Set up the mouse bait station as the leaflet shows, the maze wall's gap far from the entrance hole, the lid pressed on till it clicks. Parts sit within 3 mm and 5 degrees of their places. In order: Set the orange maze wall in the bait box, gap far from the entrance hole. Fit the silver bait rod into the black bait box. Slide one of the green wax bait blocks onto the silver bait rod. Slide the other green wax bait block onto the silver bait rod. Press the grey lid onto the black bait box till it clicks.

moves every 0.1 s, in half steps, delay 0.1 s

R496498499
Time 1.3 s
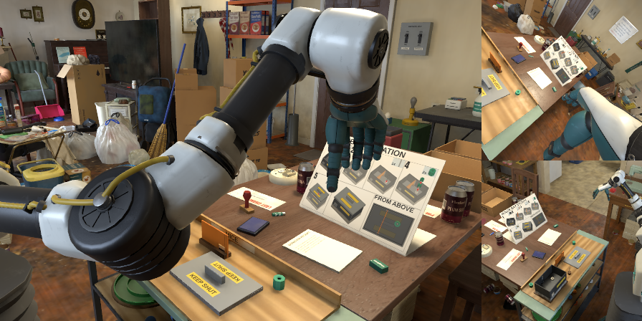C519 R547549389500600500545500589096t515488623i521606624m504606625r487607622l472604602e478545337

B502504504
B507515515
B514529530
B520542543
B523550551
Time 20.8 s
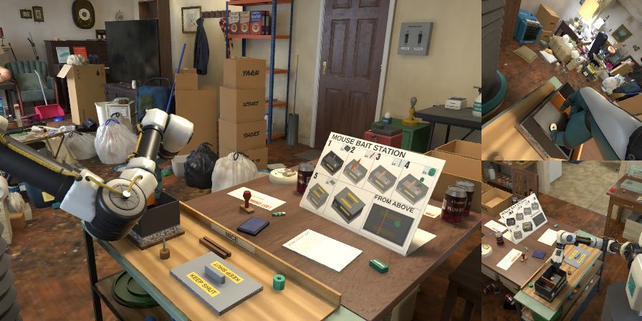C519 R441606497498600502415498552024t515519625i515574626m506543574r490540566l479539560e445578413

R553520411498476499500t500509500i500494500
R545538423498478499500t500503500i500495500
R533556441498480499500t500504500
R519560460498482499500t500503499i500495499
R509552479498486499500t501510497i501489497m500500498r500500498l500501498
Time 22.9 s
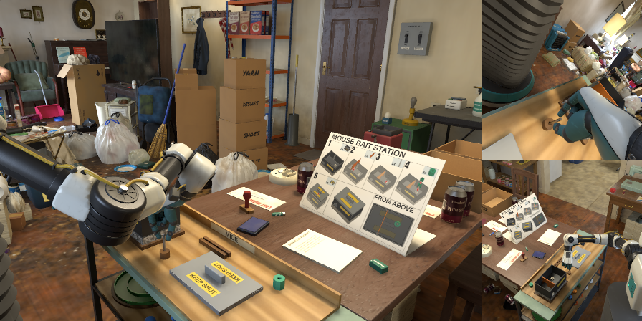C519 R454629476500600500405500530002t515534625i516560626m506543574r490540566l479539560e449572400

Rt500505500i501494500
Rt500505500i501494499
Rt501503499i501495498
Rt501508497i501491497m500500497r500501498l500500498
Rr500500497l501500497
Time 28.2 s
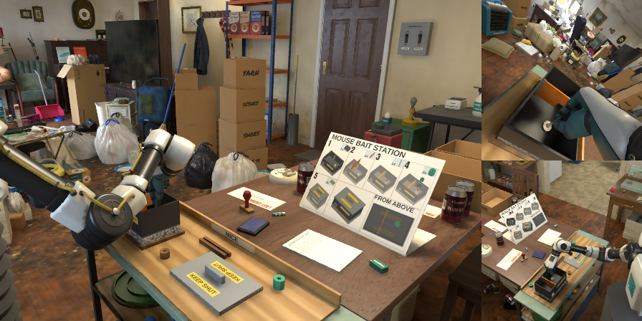C519 R441620512494600505432492573000t516538625i517554626m506544565r490542557l478542552e435589421

R498492499t500498500i500502500
R498490499t500496500i500504500
R498476499t500490499i499511499m500499502r500500502l500500502
R498460499t499489499i498513498m500499505l501498503
R498450500t499494499i498511498m500499507r500498506l500499502
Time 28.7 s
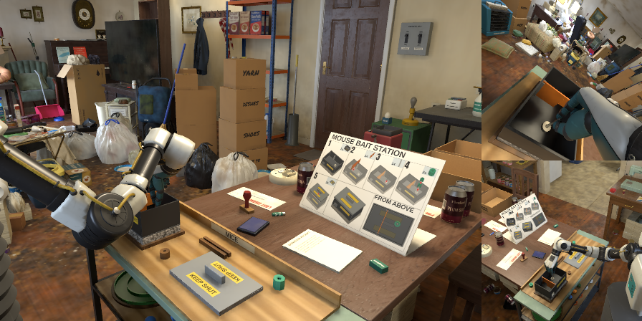C519 R441618512494600505432492573002t516533625i516557627m506544565r490542558l478542553e436589421

R498452500t499499500i499504499m500498504l501498504
R498470499t500502500m500499503r500499504
Rt500502500i500498500m500500502r500499503
R496494499r500500502l500500502
R498496499i500499500m500501502r500500502
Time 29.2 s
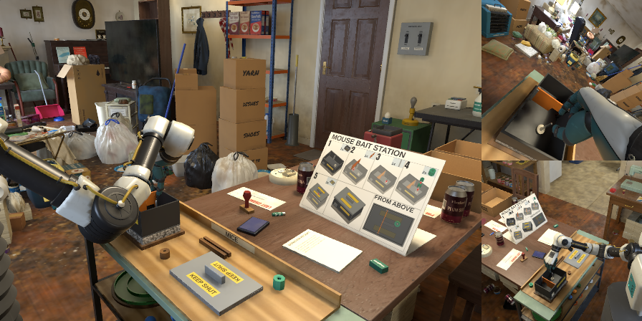C519 R441610512494600505432492573011t515528624i515566625m506542572r490540564l479539557e438586421

Rl500500502
Rt500499500i500501501m500500502
Rt500491502i500510502m499501510
Rt500476502i502522502m498512533
Rt500467500i505530500m498540548
Rt500470498i505529497m500560540
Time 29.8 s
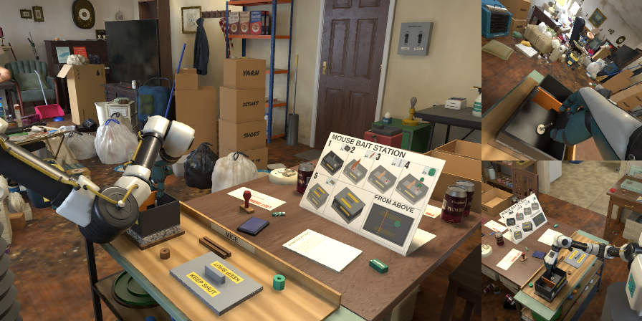C519 R441610512494600505432492573034t515514627i516580628m505546595r490540566l478539560e439586421

Rt500479497i506520497m501545521
Ri505510498m502526503
Rm501511499
Rm501508499
hold
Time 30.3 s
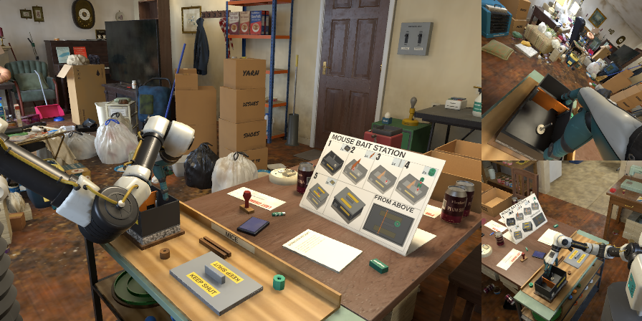C519 R441610512494600505432492573096t515488623i524606624m506603625r490540566l478539560e439586421

hold
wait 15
R497490515501498498500t500514502i500491501m500492500
R496482536503496495500t500518502i500488501m500488500
R497476563504492493500i500488500m500488500
R496478579506490490500t500512500i500490500m500488500
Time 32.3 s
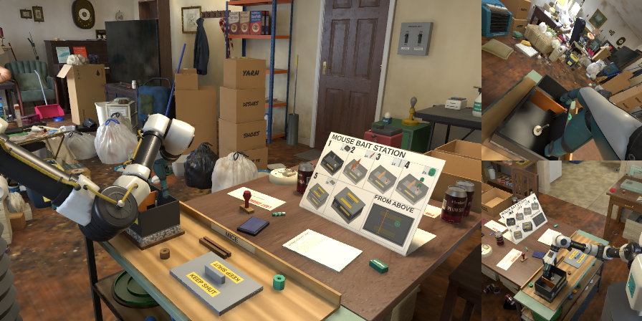C519 R441609515495600506431492572085t515498624i524597626m506600625r490540566l478539560e436586426

R497486591505488488500t500511500i500489500m500488500
R497498597507488488500t500513500i500488500m500488500
R494518596507488488500t500511500i500489500m500488500
R496540587507488486500t500503500i500490500m500488500
R496564569509486486500t500502500i500495500m500495500
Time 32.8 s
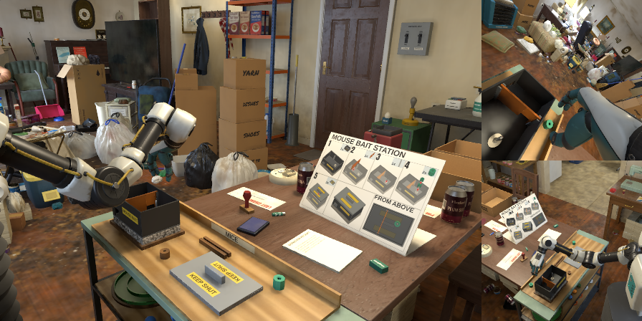C519 R441608538502599511424494565049t515517625i524580626m506581625r490540566l478539560e423583453

R498580550509486486500t500498500i500499500
R499588529509488487500t500507499i499497499m500498499r500500499l501500499
R497582515507490488500t500503500i500498500m500497500r501500500l501500500
R499564504506494490500t501509498i500494499m500495499r500500499l501500499
R498542500504496493500t500499500i500501500m500501500r500500501l500500501
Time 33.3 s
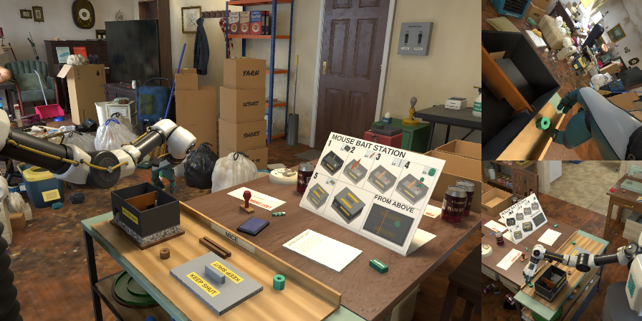C519 R441627550511598518417499555037t515521624i523573625m506574625r490540566l479539559e415577464

R500520498i500501500m500501500
Rm500501501
hold
hold
Rr500500499
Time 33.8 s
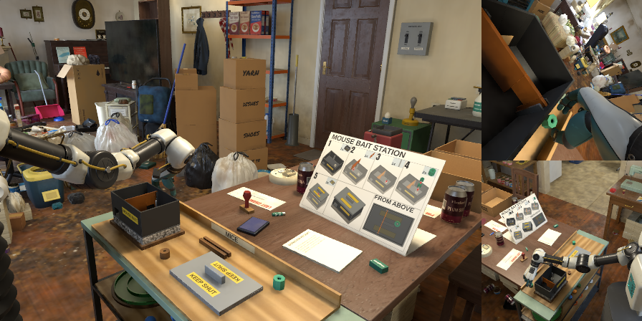C519 R441634551513597520416500554038t515521624i524573625m506573626r490540566l479539560e414578465

hold
hold
R497494495
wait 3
R498510499500498500500
R498524499502498500500t500505500i500496500m500495500
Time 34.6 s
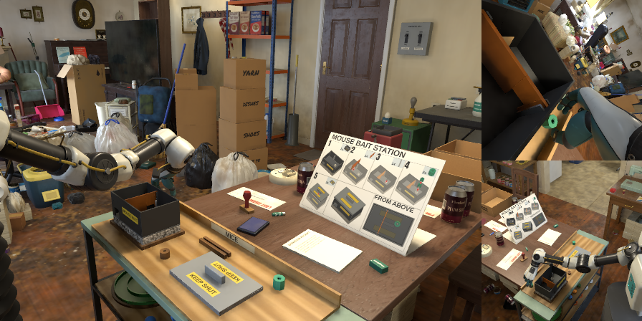C519 R441634550513597520416500554038t515520624i524573625m506573626r490540566l479539560e414578464

R498530499
R498526499i500495500m500494500
R498514499t500504500i500495500m500494500
R497504497t500504500m500494500
R497498497i500495500m500494500
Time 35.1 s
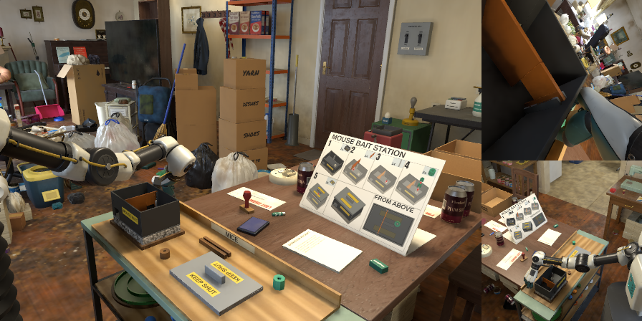C519 R441640551513597521415500553026t515526624i524567625m506566626r490540566l479539560e414576466

Rt500499500i500495500m500500499
Rt500503499i500499499m500497498l500500499
Rt501510498i499498499m500495498r500500498l500500498
Rt501513497i499498499m500494498r500500497l501500497
R497486497i499497499r500500497
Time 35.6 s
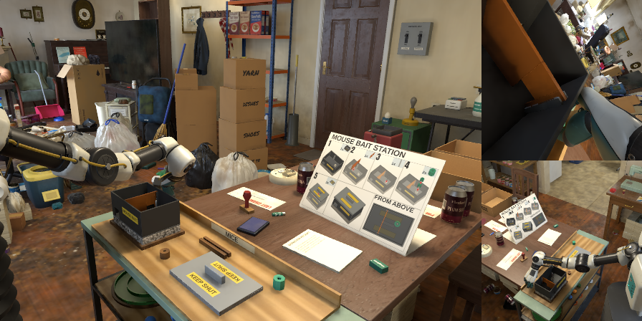C519 R441641551513597521415500553023t515526624i524565625m506564625r490540565l478539559e414576466

R495470497i500496499r500500497l501501497
R498450499t501510498r500500497
R498432499500502500500l501500498
R499418494500508500500i499495499r500500497l500500498
R496410484500520500500
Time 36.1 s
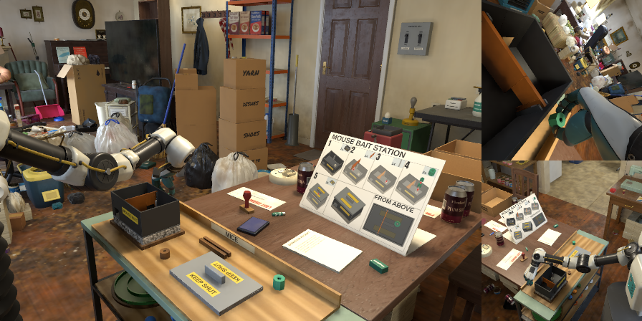C519 R441630551513597521416500554022t515527624i524565625m507564625r490540561l479540555e414579464

R497410472500530500500t501513497i499494499m499493498r500501497l500500498
R495418454500534502500t502514496l500501498
R495426437500536502500i499494498r500501498l500501498
R496440417498536500500m500493497
R498456406498536500500i499493498r500501499l500501499
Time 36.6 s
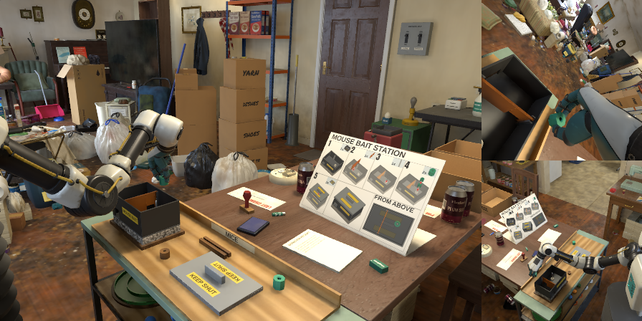C519 R441610540518597517433499574021t515528624i524566625m506563626r490541557l478541552e417589451

R496474398500538500500
R496488398500538500500
R496504408498534500500t500513496r499501499
R497514427498526500500
R496522456500518500500
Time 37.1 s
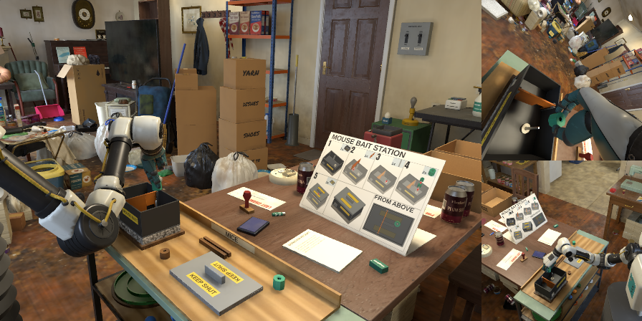C519 R441607516523597510459500591021t515528624i524565625m506563625r490542556l478542551e426596424

R497522480500510500500
R497516495
hold
hold
hold
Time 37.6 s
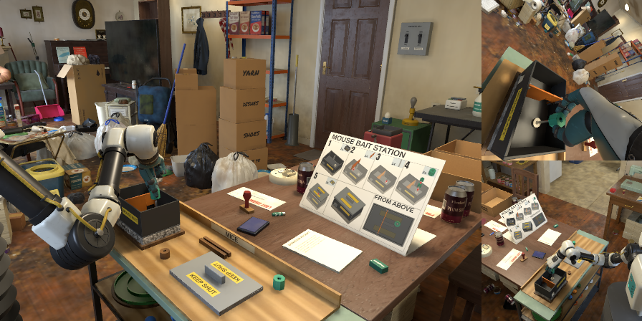C519 R441611512523597509465500594021t515528624i524565625m506563625r490542556l478542551e427598415

hold
hold
hold
R498498500
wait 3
R500498498502502501500
R500500498503504503500
R500500498503504503500
R500500500502504501500
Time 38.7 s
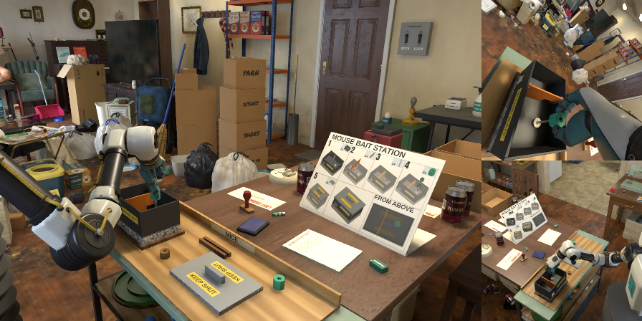C519 R441612512522597510467498594021t515528624i524565625m506563625r490542556l478542551e427597414

R500500498504504501500
R498502499504504501500
R498506499502502501500
R498510500
R498516500
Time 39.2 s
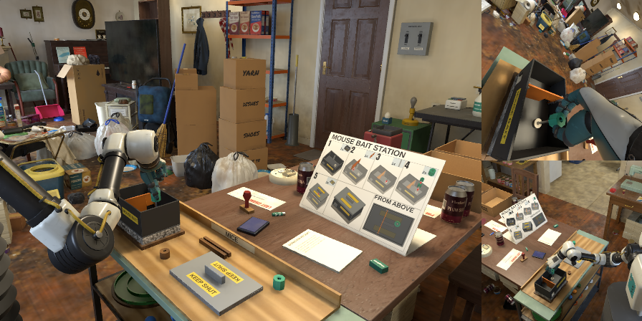C519 R441613511520597511469495595021t515528624i524565625m506563625r490542556l478542551e427597412

R498522499
R498530499
R498534499
R498538499
R498538500t502514497i498493498m500494498r500501500
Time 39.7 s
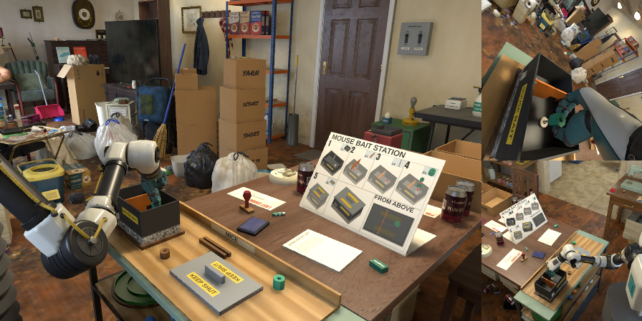C519 R441621511520597511469496595021t515528624i524565625m506563625r490542556l478542551e424600411

R498536500
R496530501t501510498i499494499m500496499
R498516499t500503499i500498499m500498499r500499500
R498506499t500499500i501501500m500501500r500499500
Rt500497500i500503500m500503500
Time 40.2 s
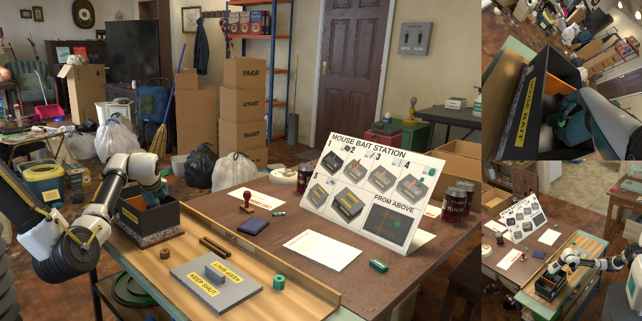C519 R441629512520597511469495595023t515527624i524566625m506564626r490543556l478542551e420602410

Rt500495500i500505500m500505500
hold
Rt500498500m500505500r500499502l500499501
Rr500499504l500498504
R498488500t500502500i500499500m500501500l500499503
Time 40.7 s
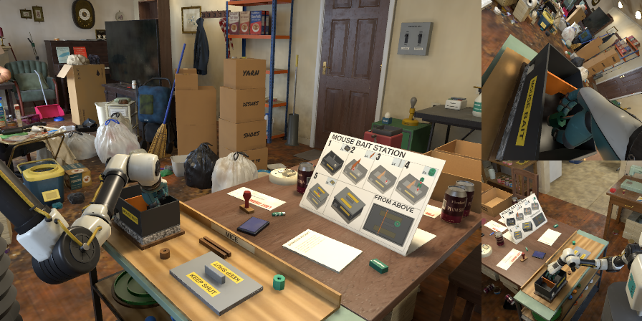C519 R441629511520597511469495595033t515522624i524571625m506571626r490541558l478541553e420602410

R498474500t500501500r500499507l501499505
R498456500r500499505l501499504
R498440499r500499505l501499504
R498432499r500500502
R498428499
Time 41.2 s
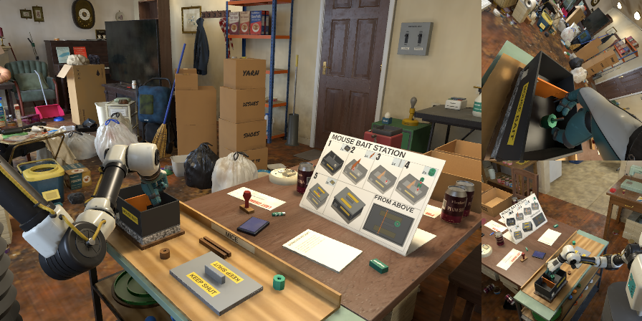C519 R441620511521597511469495595031t515523624i524570625m506570626r490540565l479539558e424600410

R498436500r500500501l500500501
R498448500
R498466500
R498482499
hold
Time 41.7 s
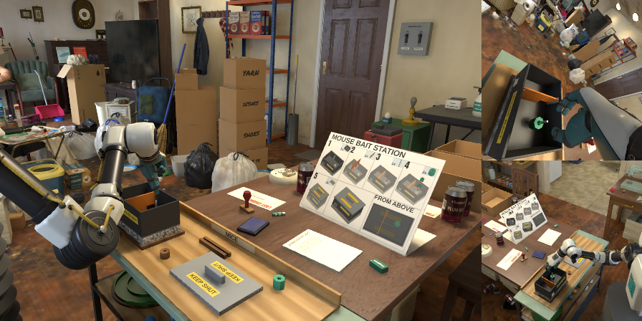C519 R441608511520597511469495595031t515523624i524570625m506570626r490540566l478539560e430595413

hold
hold
B496500496
B483501485
B467503472
B458503464
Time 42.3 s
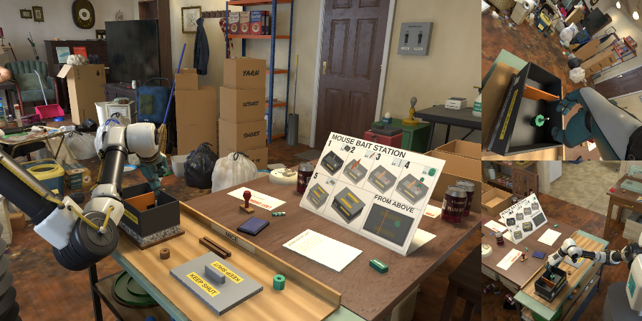C519 R443609508520597510471496596031t515523624i524570625m506570626r490540566l478539560e430595408

B458503465
R498496499 B469502473
B486501487
hold
hold
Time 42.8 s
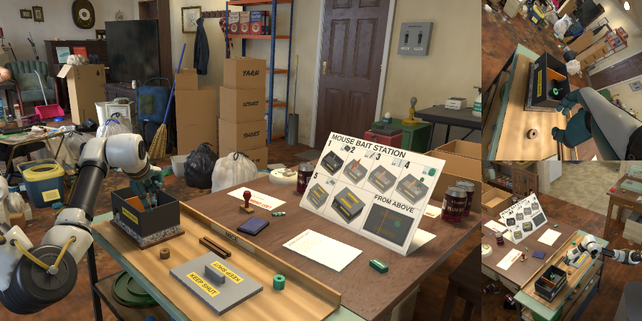C519 R445606477522597510480494598031t515523624i524570625m506570626r490540566l478539560e423595383

hold
hold
hold
hold
hold
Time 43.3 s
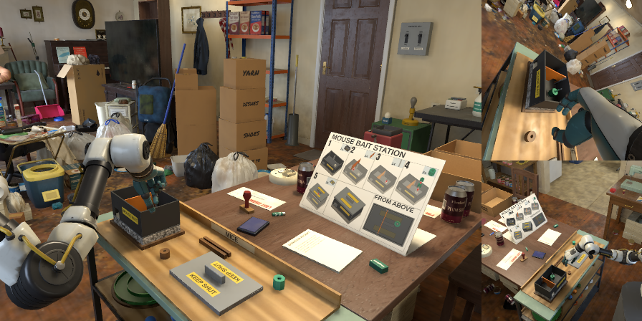C519 R446607480522597509480495598031t515523624i524570625m506570626r490540566l478539560e424595383

hold
hold
R500498498t500499500i500502500m500501499
R515500492500502498500t500497500i500503500m500503499
R533504484499506496500m500503500
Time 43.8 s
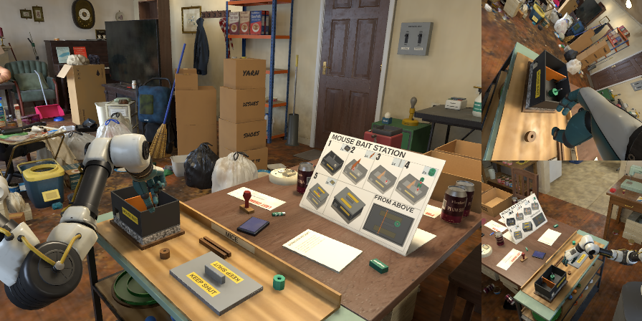C519 R446608480522597509480495598032t515523624i524570625m506570625r490540566l478539560e424595383

R560512475499510496500
R576518467499514494500
R590520462498516492500
R593520461498516492500
R595522461498516492500
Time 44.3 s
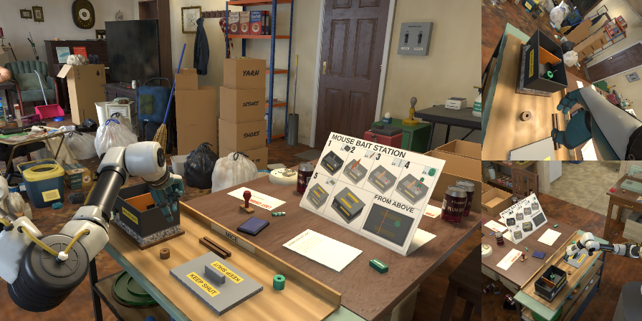C519 R462612473526596505489497599037t515521624i524573625m506573625r490540566l478539560e432586373

R597522460498516492500
R596524463500516492500
R597524460500516490500
R595524461498516490500
R595524461498516492500
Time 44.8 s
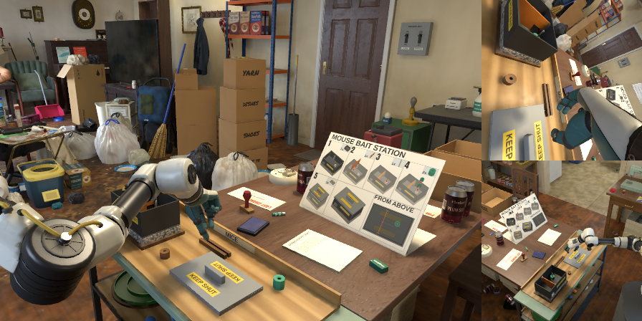C519 R487618463533595500503499600037t515521624i524573625m506573625r490540566l478539560e438576367

R596526463498516492500
R596526463498516490500
R594528463498516490500
R593528461498516490500
R586530465498514492500
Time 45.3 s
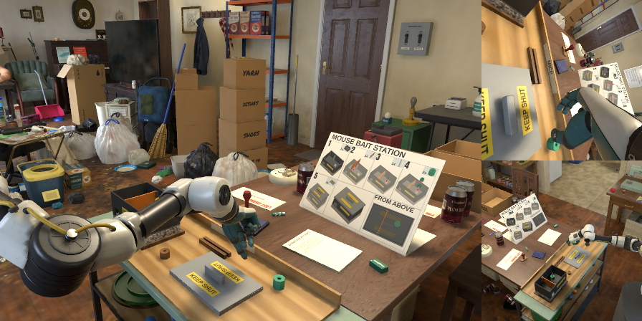C519 R513625454538592493517500599037t515521624i524573625m506573625r490540566l478539560e439577373

R577528469498514492500
R555526479499510494500
R530522487499506494500
R511510493499504496500
hold
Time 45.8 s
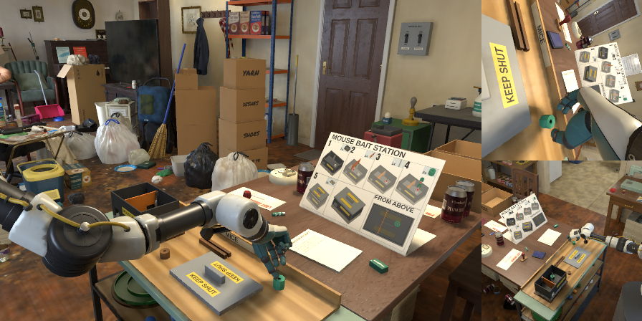C519 R531634446542590488527500596037t515521624i524573625m506573625r490540566l478539560e438579386

hold
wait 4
R498494499
R497494497
hold
hold
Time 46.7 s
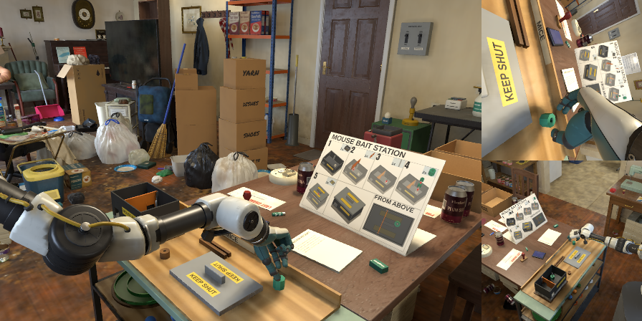C519 R531634446542590488528500596037t515521624i524573625m506573625r490540566l478539560e438579386

hold
R496510499
R496522499t500505500i500496500m500495500
R496530499
R496524499502500500500t500505500i500496500m500495500
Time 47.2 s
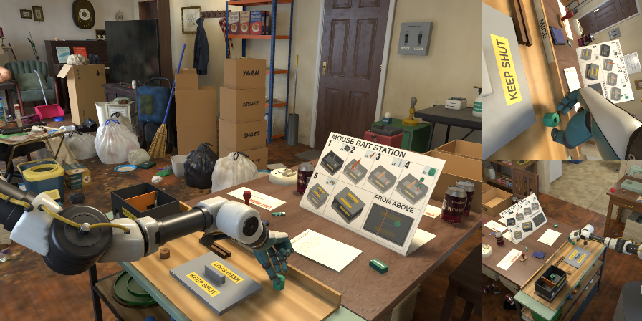C519 R531637446542590488528500596033t515522624i524571625m506571625r490540566l478539560e438580387

R496516499t500504500i500496500m500495500
R495504497t500504500i500496500m500495500
Ri500496500m500495500
Rt501500500i499500500m500499499
R498496499t501505499i499498500m500497499r500500499l500500499
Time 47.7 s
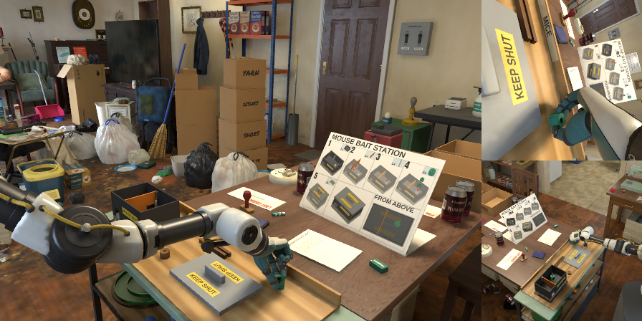C519 R531641446542590488528499596025t515526625i524566625m506565626r490540566l478539560e437581389

Rt501511497i499496499m500495498r500500497l501500497
Rt501515496i499494498m500493497
R492488502r500500497
R487476505500498500500t501514496i499493498m500492497r500500497l501501497
R471462515500494500500
